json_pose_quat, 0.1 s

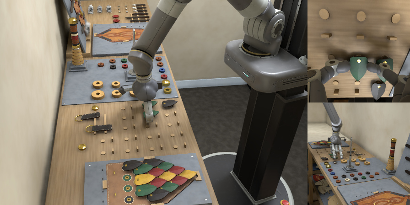R 486 -69 16, -10 -2 -100, -23 -97 4, 34, tips 0 -30 158, 30 124 158, 0 27 160, -30 123 158. Base. Camera 864 953 861, -30 -75 -59, -93 36 2
{"arm": {"position": [0.486, -0.069, 0.016], "rotation": [0.016, 0.992, -0.114, -0.047], "gripper": 0.034, "thumb": [0.000, -0.030, 0.158], "index": [0.030, 0.124, 0.158], "middle": [0.000, 0.027, 0.160], "ring": [-0.030, 0.123, 0.158]}, "base": [0.000, 0.000, 0.000]}

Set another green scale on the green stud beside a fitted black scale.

{"arm": {"position": [0.486, -0.069, 0.015], "gripper": 0.031, "index": [0.030, 0.118, 0.163], "middle": [0.000, 0.025, 0.159], "ring": [-0.030, 0.119, 0.162]}}
